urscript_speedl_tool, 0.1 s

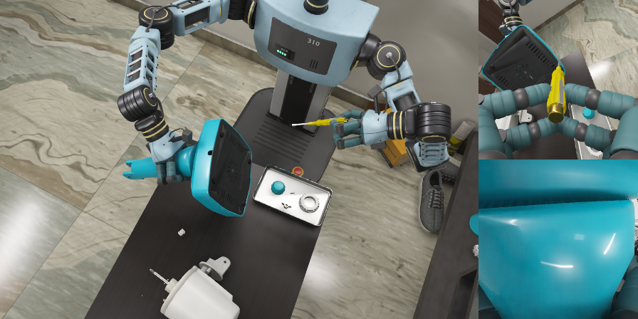R -71 988 464, 51 67 -54, -45 -33 -83, 17, tips 19 -18 109, 19 15 108, -19 9 106, -19 -10 106. L 245 860 539, -86 47 20, 45 52 72, 6, tips 19 10 107, 19 -12 107, -19 -5 108, -19 5 108. Camera 1157, 4 88 47, 100 -5 0

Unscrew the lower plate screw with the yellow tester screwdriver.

speedl(in_tool([-0.028, -0.035, -0.048, 0.31, 0.00, 0.13]), a=5) # right
rq_move(251) # right
set_thumb([0.000, 0.000, 0.000]) # right
set_index([0.000, 0.000, 0.000]) # right
set_middle([0.000, 0.000, 0.000]) # right
set_ring([0.000, 0.000, 0.000]) # right
speedl(in_tool([-0.017, 0.011, 0.169, 0.00, 0.01, 0.34]), a=5) # left
rq_move(255) # left
set_thumb([0.000, 0.000, 0.000]) # left
set_index([0.000, 0.000, 0.000]) # left
set_middle([0.000, 0.000, 0.000]) # left
set_ring([0.000, 0.000, 0.000]) # left
